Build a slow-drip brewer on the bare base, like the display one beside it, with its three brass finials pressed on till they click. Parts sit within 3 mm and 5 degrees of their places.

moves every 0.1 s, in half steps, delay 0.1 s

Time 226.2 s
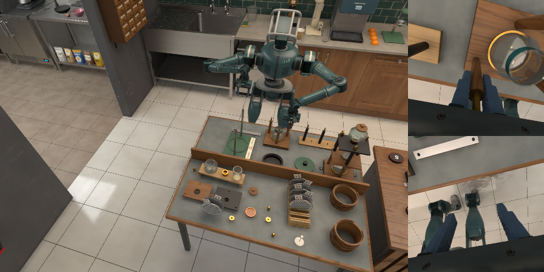C546 R556808647500600500404500528065e494768687 L636843594501600499404501527018e704760607

hold
L500504500500500500516
hold
hold
hold
L500494500
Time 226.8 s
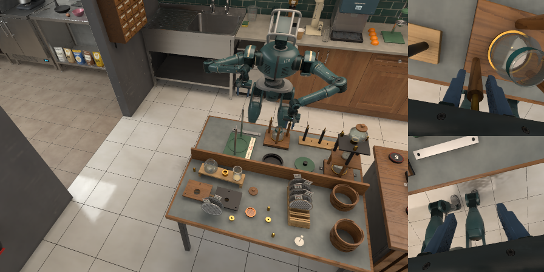C546 R556808647500600500404500528065e494768687 L635843594501600499404501527034e704760607

L500472500
L500446500e508468506
L501422502
L501406502
L504402505
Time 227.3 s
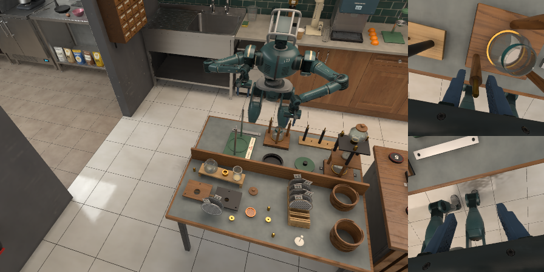C546 R556808647500600500404500528065e494768687 L636833594501600499404501527034e706755608

L509406514
L524428539
L541450565e550476533
L549468579502500501500e556484539
L550476581
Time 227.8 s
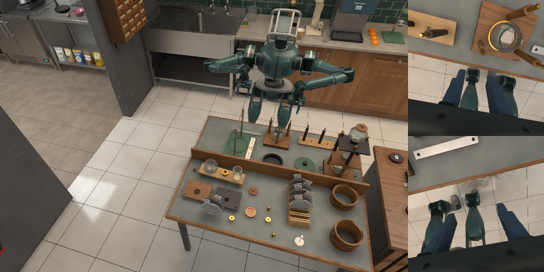C546 R556808647500600500404500528065e494768687 L641811602501600499404501528034e715746614

L545482572
L538486562
L523500541
L510514520
L504514507
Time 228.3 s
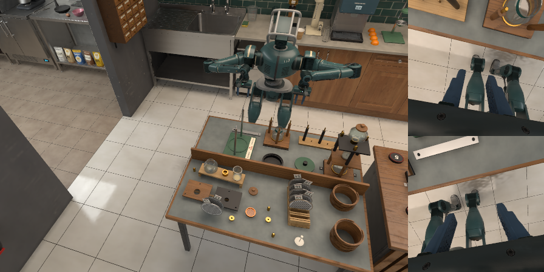C546 R556808647500600500404500528065e494768687 L652806619500600499404500528034e727746623

hold
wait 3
L499500498
hold
L499500498
hold
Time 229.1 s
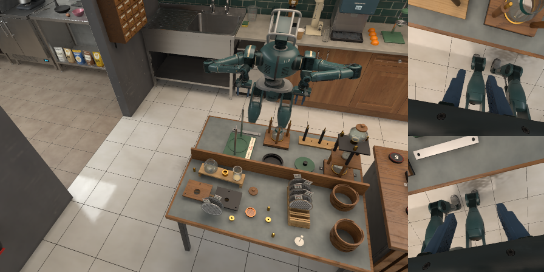C546 R556808647500600500404500528065e494768687 L652808620500600500404500528034e727747623

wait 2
B501499498
B502496493
B504492485
B506488476
B508484467
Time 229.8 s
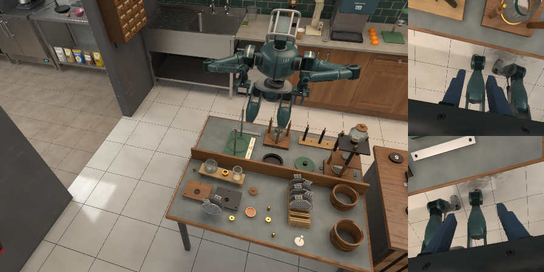C546 R553808649500600500405500530065e491768689 L648808619500600500404500530034e724747621

B510479460
B512476453
B513473447
B514470441
B515467436
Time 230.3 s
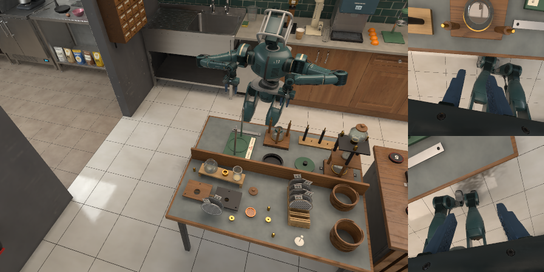C546 R531808659500600500411500545065e477768709 L621808615500600500410500544034e696747604

L498500501 B515465432
B516463429
B517462426
B517461424
B517460424
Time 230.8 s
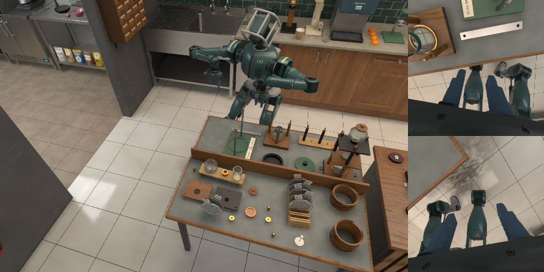C546 R501808684500600500425500566065e462768746 L576808617500600500425500566034e645747588

B517461425
B517462426
B516463427
B516464430
B515466435
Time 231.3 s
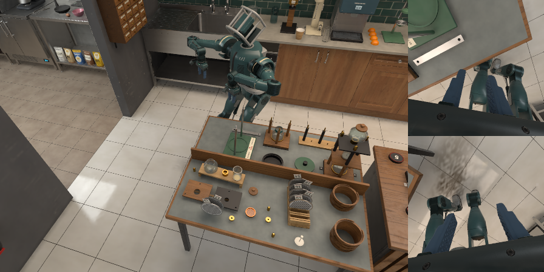C546 R476808718500600500447500585065e457768789 L530808634500600500447500585034e588747586

B514469440
B513472445
B512476452
B510479459
B508483466
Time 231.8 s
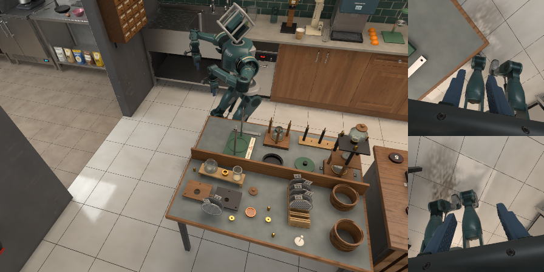C546 R465808750500600500467500594065e461768823 L498808655500600500467500594034e544747596

B506487473
B505491481
B503495490
hold
hold
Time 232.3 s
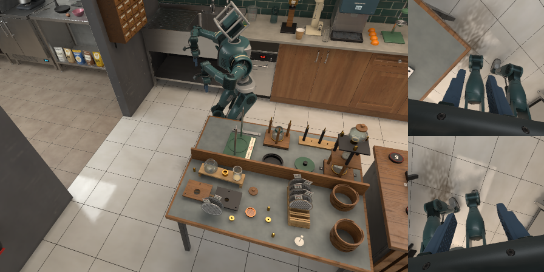C546 R462808763500600500476500597065e465768836 L486808666500600500475500597034e527747602

hold
B502499501
B505497505
B508494511
B512492516
